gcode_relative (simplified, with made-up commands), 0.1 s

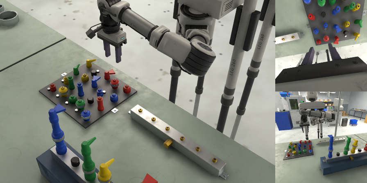R 565 -144 192, 0 1 -100, 2 -100 -1, 48. Base. Camera 1262 645 966, -54 -51 -67, -69 73 0

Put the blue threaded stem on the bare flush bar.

G91 G1 X6.5 Y5.7 Z-19.1 A-0.2 B-0.1 C0.5 S44.0
